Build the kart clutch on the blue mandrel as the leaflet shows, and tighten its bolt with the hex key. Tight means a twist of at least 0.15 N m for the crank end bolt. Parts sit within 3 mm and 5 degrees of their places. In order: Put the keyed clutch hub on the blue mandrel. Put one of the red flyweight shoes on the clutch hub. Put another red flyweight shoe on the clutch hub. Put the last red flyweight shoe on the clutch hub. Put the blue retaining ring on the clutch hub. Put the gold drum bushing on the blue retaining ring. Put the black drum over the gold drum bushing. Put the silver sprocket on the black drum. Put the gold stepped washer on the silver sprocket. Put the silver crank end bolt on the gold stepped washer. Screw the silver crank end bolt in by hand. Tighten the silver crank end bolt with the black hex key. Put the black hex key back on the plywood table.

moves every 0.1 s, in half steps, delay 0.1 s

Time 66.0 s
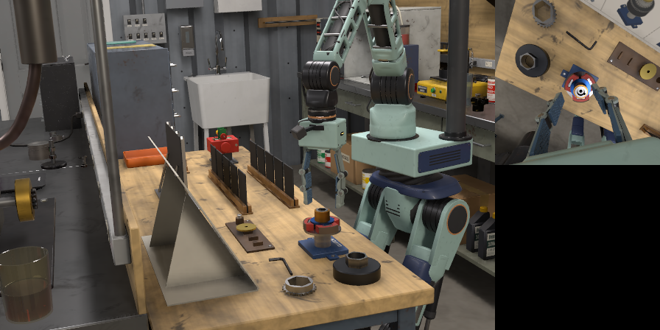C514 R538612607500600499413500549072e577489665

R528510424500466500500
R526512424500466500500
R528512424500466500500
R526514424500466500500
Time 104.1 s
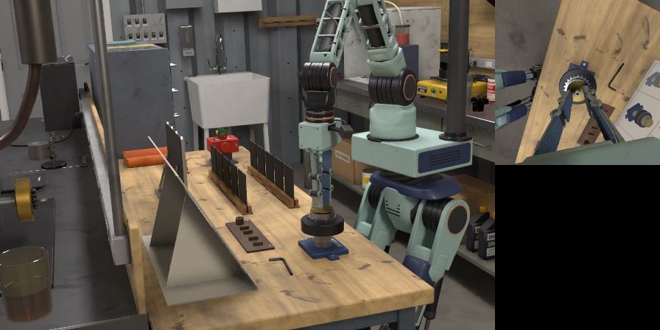C514 R537614610500600500449500414026e568489671

R500500502500394500500
R500500500500394500500
R500500500500392500500
R500500500500396500500
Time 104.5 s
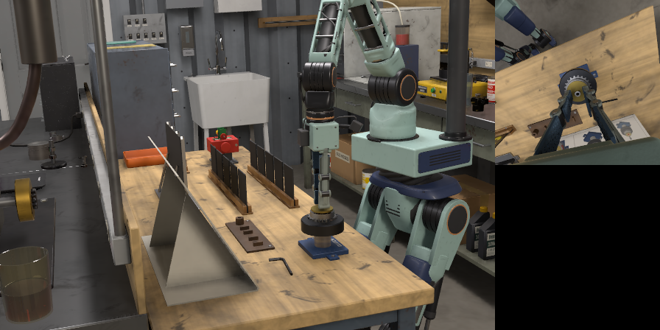C514 R537614610500600500527500404026e563490674

R500500500500416500500
R500500500500440500500
R500500500500468500500
hold
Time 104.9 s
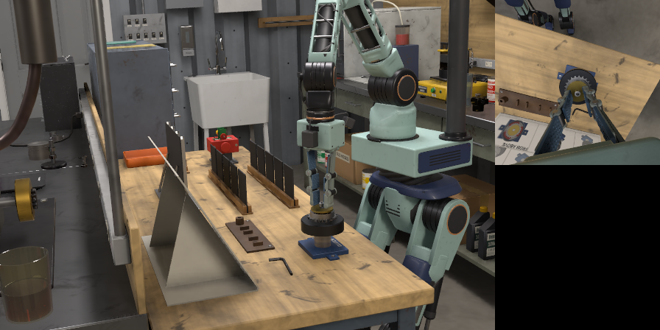C514 R537614610500600500575500434026e558491677

hold
R500500498500500500482
hold
R500500500
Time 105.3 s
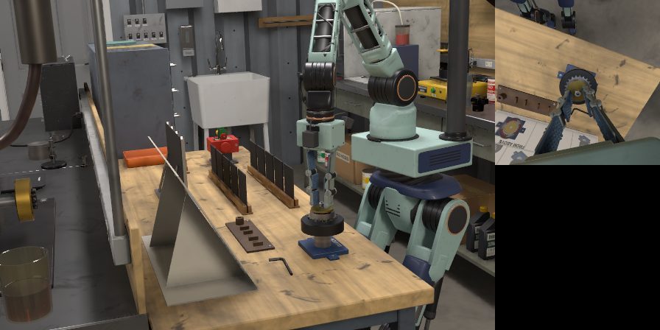C514 R537614610500600500576500435023e558491677

hold
hold
hold
R500500502500506500500
R500500502500528500500
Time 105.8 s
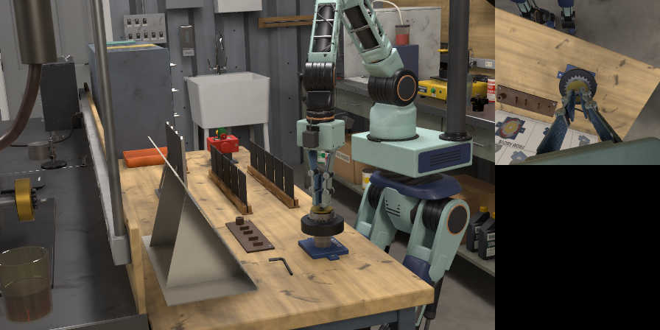C514 R537614610500600500576500435013e558491677

R500500502500554500500
R500500502500580500500e524494483
R500500500500600500500
R500500500500606500500
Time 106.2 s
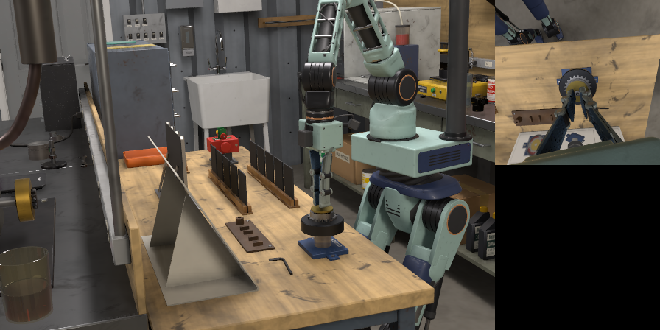C514 R537614610500600500546500411013e561490675

R500500500500606500500
R500500500500606500500
R500500500500606500500
R500500500500606500500
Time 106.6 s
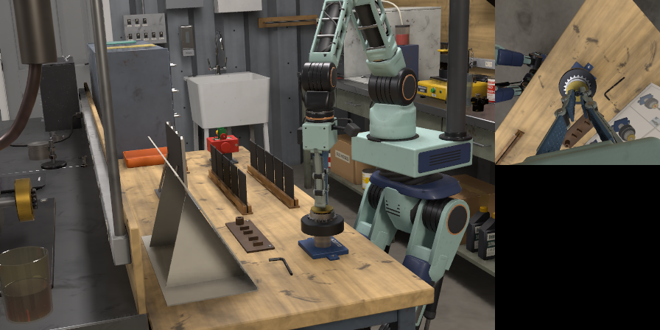C514 R537614610500600500457500410013e566489672

R500500500500608500500
R500500500500608500500
R498500498500608500500
R498500498500608500500
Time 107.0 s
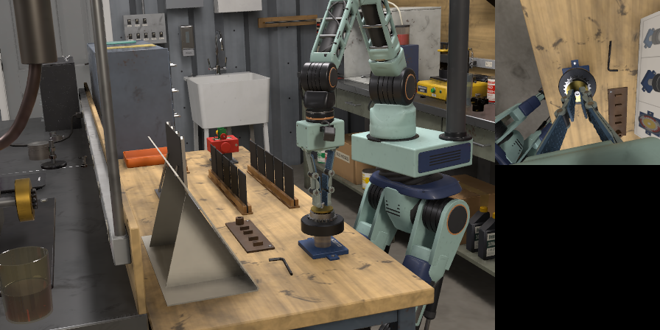C514 R537614610500600500405500470013e571488669

R498500498500606500500
R498500498500606500500e527502481
R498500500500606500500
R498500500500606502500
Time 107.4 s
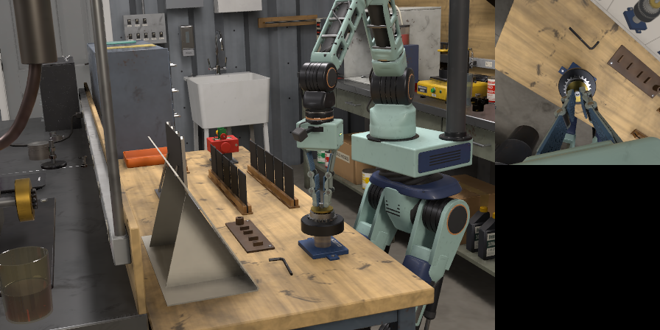C514 R537614610501600500413501549013e576489666

R498500500500608502500
R500500500500608500500
R500502500500608500500
R500502500500606500500
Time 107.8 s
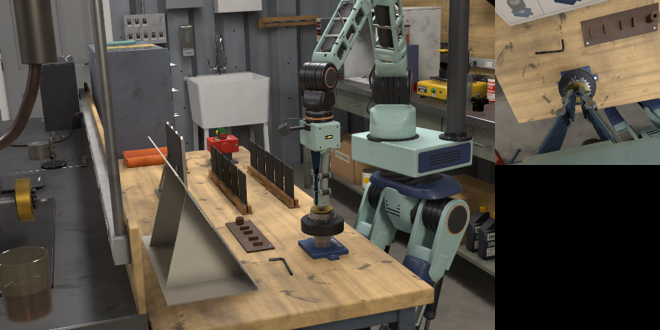C514 R537614610500600500477500597011e581489663

R500502500500606500500
R500502498500608500500
R500502498502608500500e532510477
R500502498502608500500
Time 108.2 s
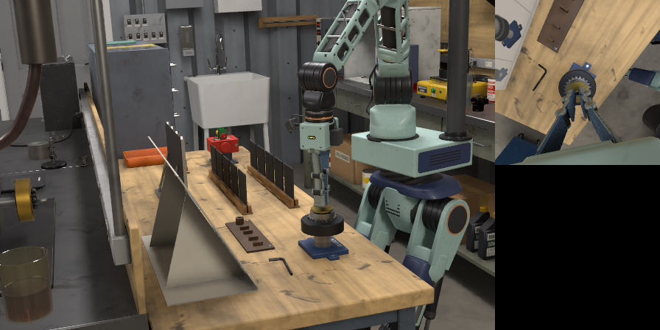C514 R536614610500600500556500583011e586490659

R500502498500606502500
R500502498500606502500
R498502498500608500500
R499502496500606500500
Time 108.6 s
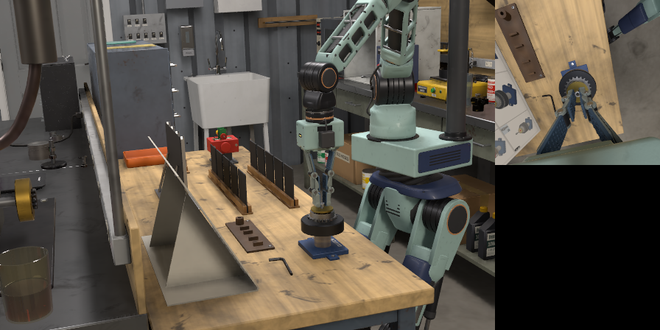C514 R537614610500600500599500516011e592493655

R499502496500604502500
R499502496500586502500
R498502498500562500515
R497502497500532500500
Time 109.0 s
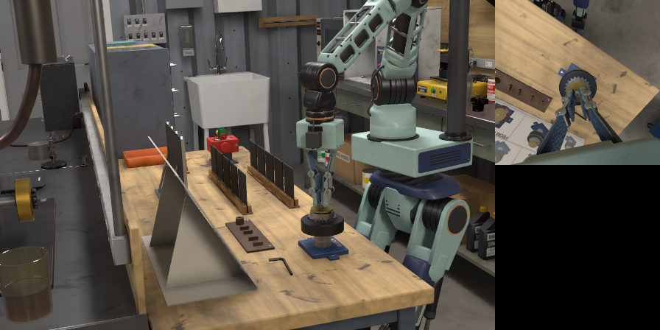C514 R537614610500600500586500449011e598496651

R498502498
hold
hold
R500500500500500500500
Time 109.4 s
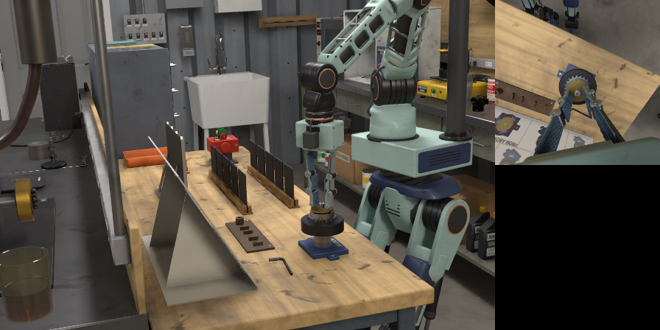C514 R537614609500600500581500441026e599497649

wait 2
R500500500500472500500
R500500500500442500500e490494508
R498500502500418500500
R500500500500402500500
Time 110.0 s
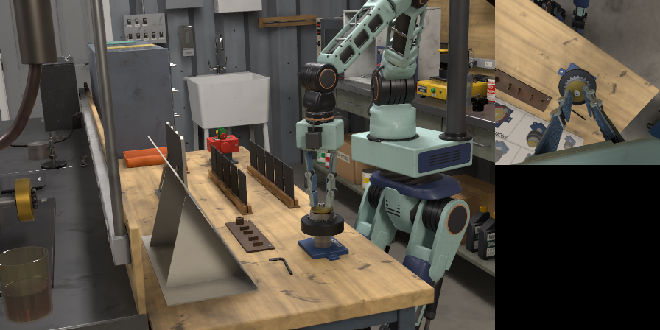C514 R536614609500600500592500460026e598496650

R500498500500392500500
R500500500500392500500
R500500500500392500500
R500500500500394500500
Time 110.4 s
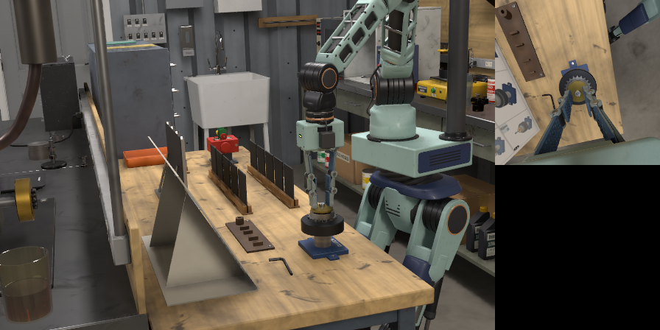C514 R537614609500600500593500537026e592493655

R500500500498392500500
R500500502500394498500
R500498500500394500500
R500500500500394500500
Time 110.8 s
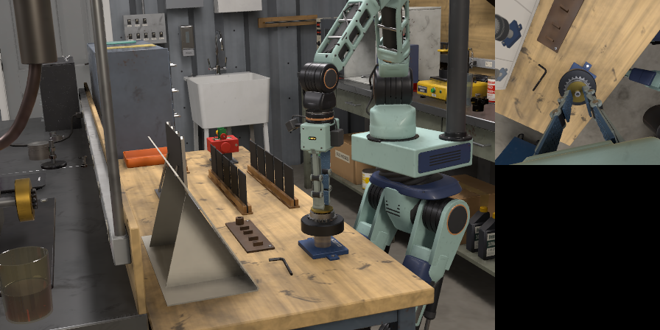C514 R537614610500600500546500589026e585490659

R500500502500392500500
R500500500500392498500
R500500500500394498500
R500500500500392500500
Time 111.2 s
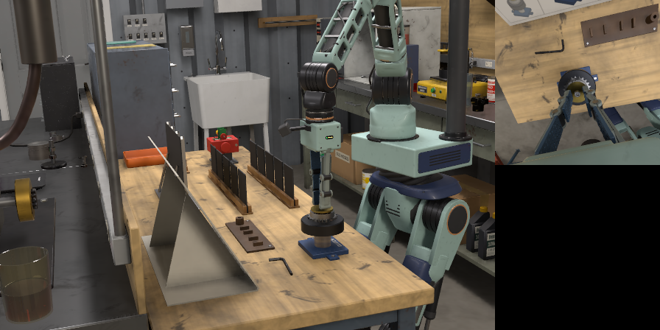C514 R537614610500600500457500590026e580489663

R500500500500394500500e485498511
R500500500500394500500
R500500500500394500500
R500500500500392500500
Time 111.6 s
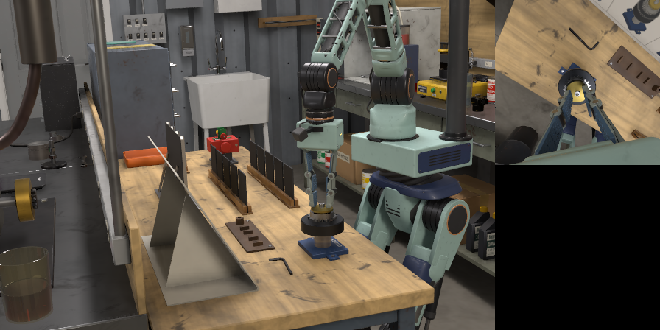C514 R537614610500600500408500540026e576489666

R500500500500394500500
R500500500500392500500
R500500500500392498500
R500500500500394498500
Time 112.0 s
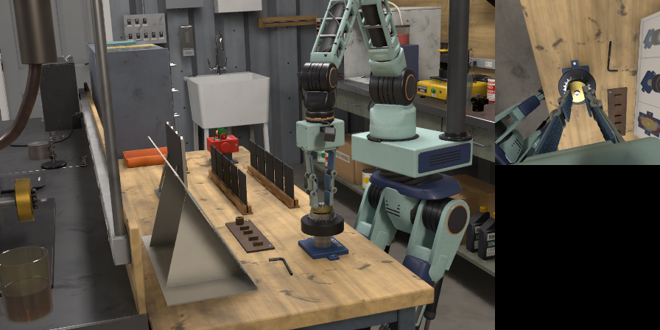C514 R537614610500600500413500450026e571489669

R500502500500394500500
R502502502500394500500
R502500500500394500500
R500500500500392500500
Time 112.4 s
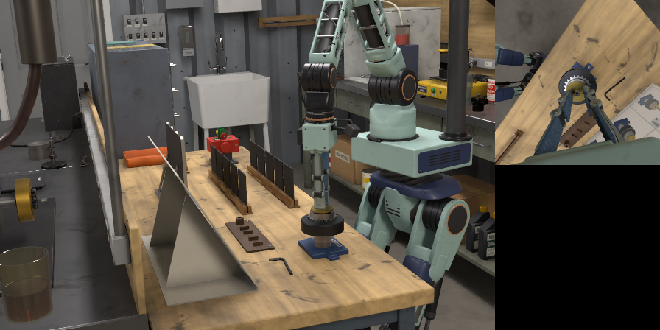C514 R537614610500600500476500403026e565489672

R500500500500392500500e481504512
R500500500500398500500
R500500500500416500500
R498500500500440500500
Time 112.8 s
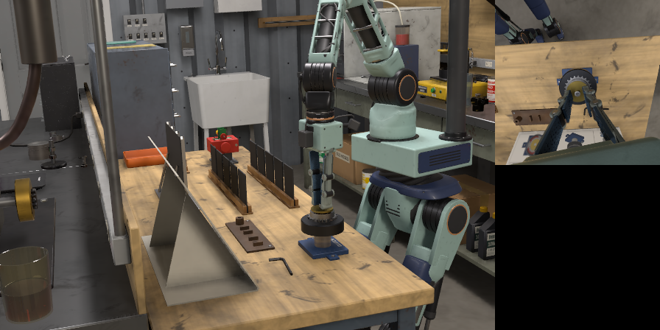C514 R537614610500600500555500416026e560490675

R500500500500468500500
hold
hold
R500500500500500500482
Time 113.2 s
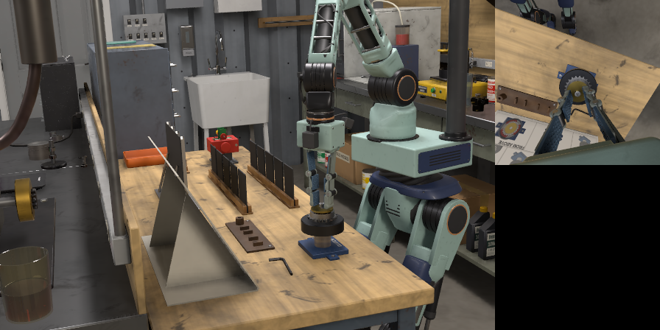C514 R537614610500600500576500435026e558491677

hold
hold
hold
hold
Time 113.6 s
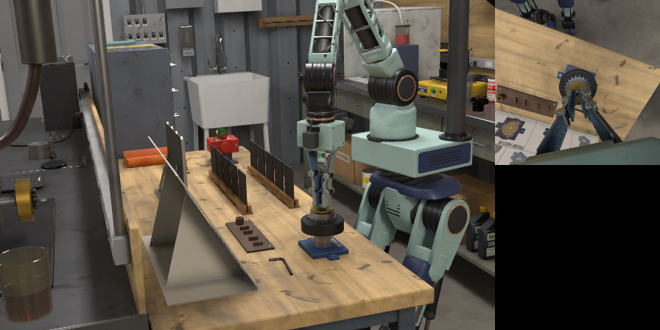C514 R537614610500600500576500435011e558491676

hold
R498500500500506500500
R498500500500528500500
R498500500500554500500
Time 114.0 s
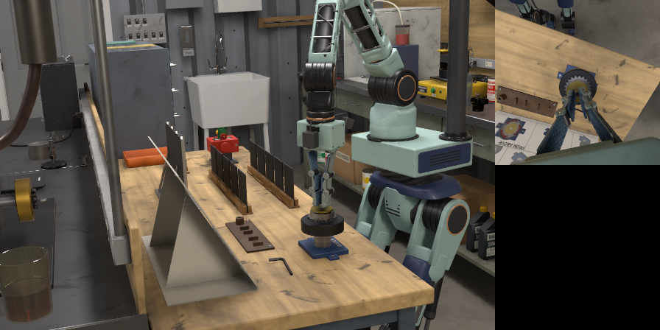C514 R537614610500600500576500435011e558491676

R498500500500580500500
R498502500500600500500
R498502500500606502500
R498502500500606502500
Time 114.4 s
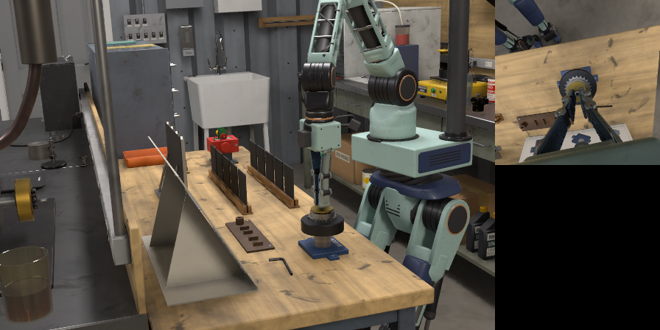C514 R537614610501600500526500404011e562490674

R498502500500606500500
R498502500500606500500
R500502500502608500500
R498502500502606500500e529498480
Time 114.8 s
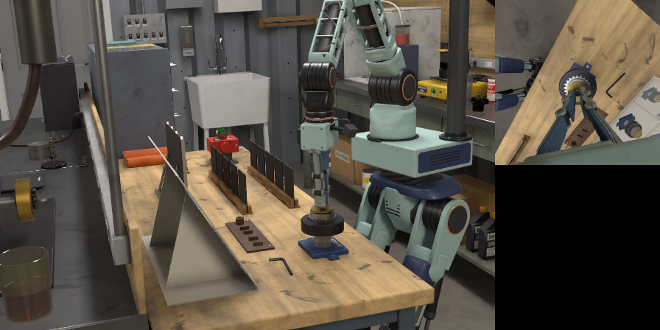C514 R537614610501600500448500415011e567489672

R498502500500608500500
R498502500500608502500
R498502500502608502500
R498502500502606500500
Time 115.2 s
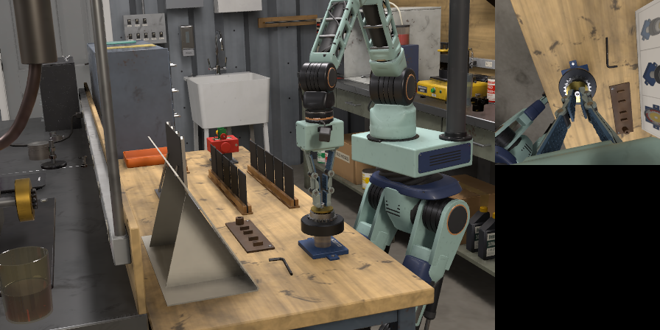C514 R537614610501600500402500480011e572489668

R498502500500606500500
R500502500500608502500
R500502500500606502500
R498502500500606500500
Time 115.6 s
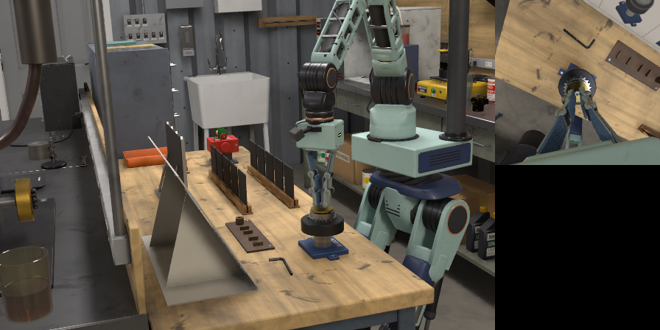C514 R537614610500600500413500550011e577489665

R498502500500606500500
R498502500500608500500
R498502500500608500500e529506480
R498502500500606500500
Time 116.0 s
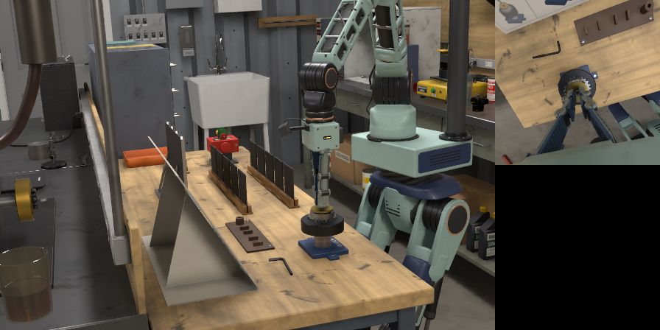C514 R537614610500600500487500599011e582490662

R500502498502608502500
R498502498502608502500
R498502500500606500500
R498502500500606500500
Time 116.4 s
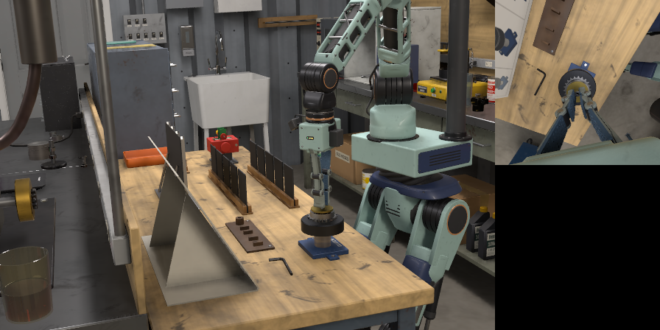C514 R537614610500600500564500577011e588491657

R498502498500608502500
R498502498502608502500
R498502498500606500500
R498502498500602500500e532518475
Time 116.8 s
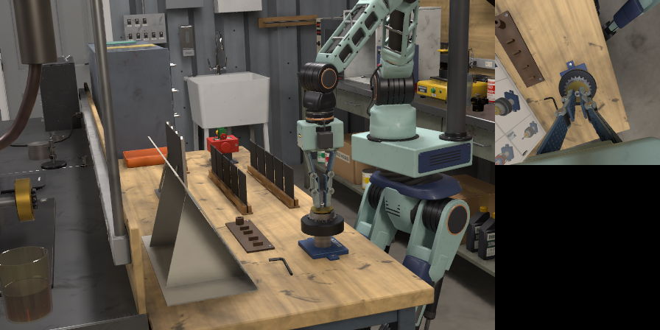C514 R537614610500600500599500516011e594494653

R498502498500584502500
R498502498502560502515
R498502498502532500500
R498502500500510500500
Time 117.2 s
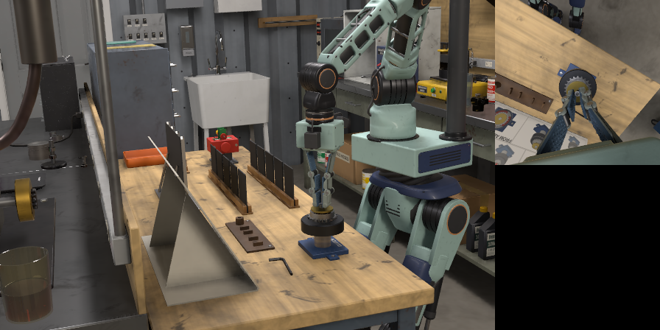C514 R537614610500600500584500445012e599497649

hold
hold
hold
R502500498500472500500
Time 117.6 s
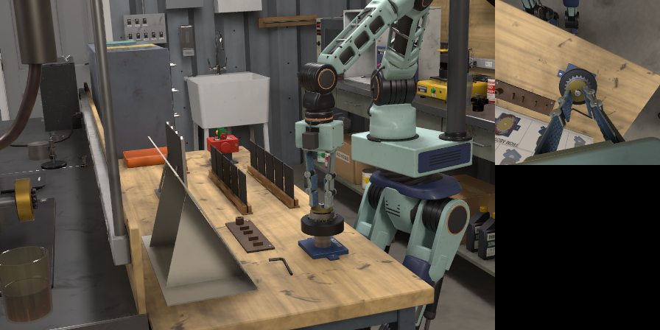C514 R536614610500600500581500441026e599497649

R502500500500442500500
R500500500500418500500
R498500500500402500500
R500500500500394500500
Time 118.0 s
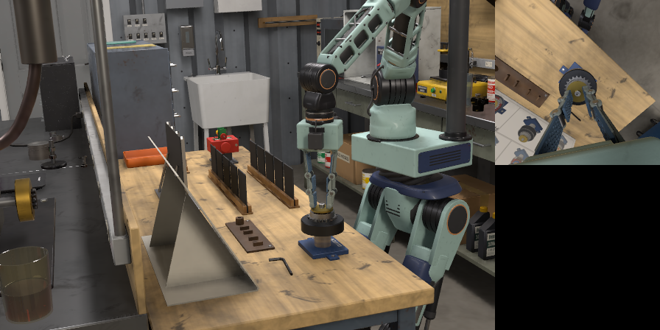C514 R536614610500600500594500467026e596495651

R500500500500392500500
R500498500500394500500
R500500500498394500500
R502500500500394498500
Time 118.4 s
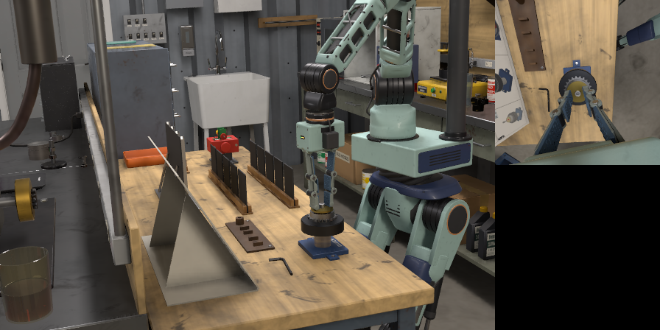C514 R537614609499600500584500555026e590492656

R500500500500392500500
R500500500500392500500
R500500502500394500500
R500500500500392498500
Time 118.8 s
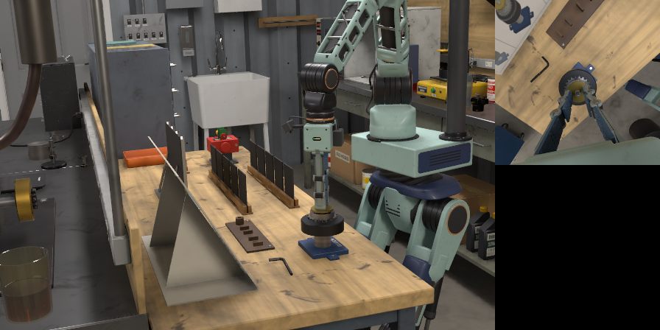C514 R537614610500600500518500598026e584490660

R500500500500394498500
R500498500500394500500e483496512
R500498500500392500500
R500500500500392500500
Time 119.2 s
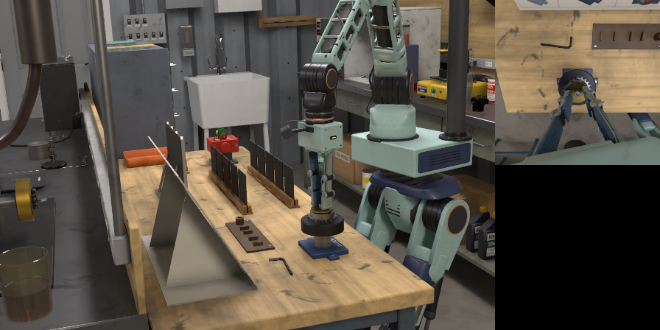C514 R537614610500600500440500580026e579489664

R500502500500394500500
R500502500500394500500
R500500500500394500500
R500500500500392498500
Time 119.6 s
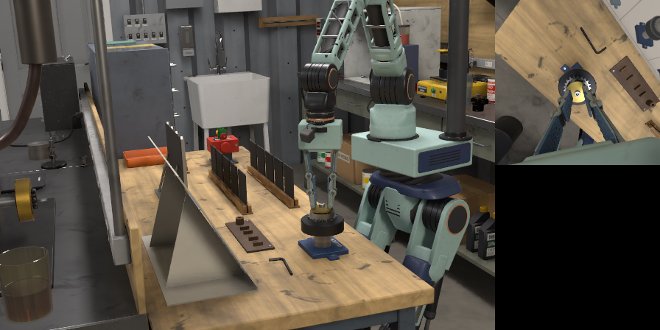C514 R537614610500600500401500511026e574489667

R500500500500392498500
R500500500500392500500
R500500500500392500500
R500500500500394500500e483502511
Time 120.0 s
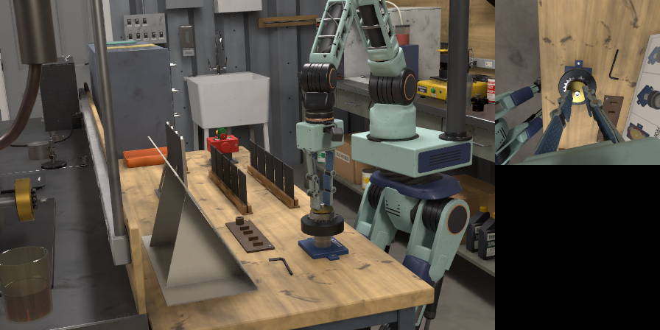C514 R537614610500600500425500434026e569489670

R500500500500392500500
R502500500500392500500
R500500500500394500500
R500500500500394500500
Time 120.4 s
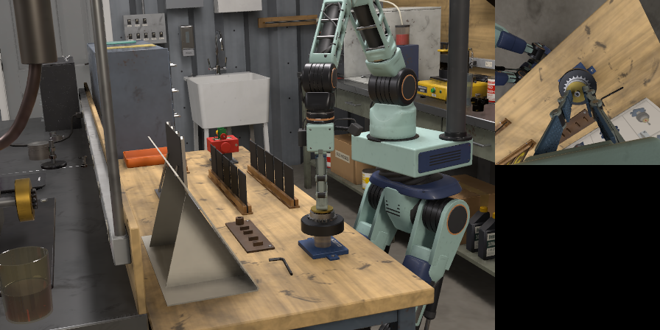C514 R537614610500600500497500400026e564490673

R500500500500396500500
R500500502500416500500
R500500500500440500500
R500500498500468500500
